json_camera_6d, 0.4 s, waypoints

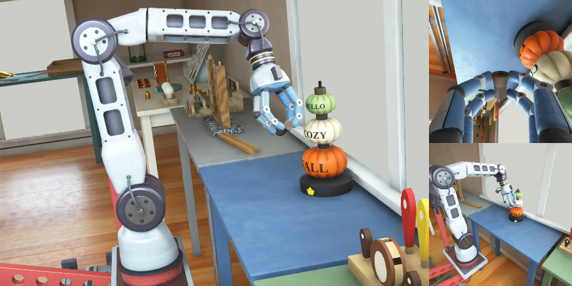R 164 -41 1376, 28 95 -14, 88 -20 43, 23, tips 18 -20 146, 18 20 146, -18 17 145, -18 -17 145. Camera 512, -11 -96 -25
{"arm": {"position": [0.164, -0.041, 1.376], "rotation": [-0.377, 0.244, 0.894, 0.882, -0.202, 0.427], "gripper": 0.023, "thumb": [0.018, -0.020, 0.146], "index": [0.018, 0.020, 0.146], "middle": [-0.018, 0.017, 0.145], "ring": [-0.018, -0.017, 0.145]}}

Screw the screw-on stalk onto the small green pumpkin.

{"arm": {"position": [0.187, -0.127, 1.378], "rotation": [-0.266, 0.721, 0.640, 0.783, -0.226, 0.580], "gripper": 0.009, "thumb": [0.018, -0.008, 0.142], "index": [0.018, 0.002, 0.139], "middle": [-0.018, 0.003, 0.139], "ring": [-0.018, -0.003, 0.140]}}
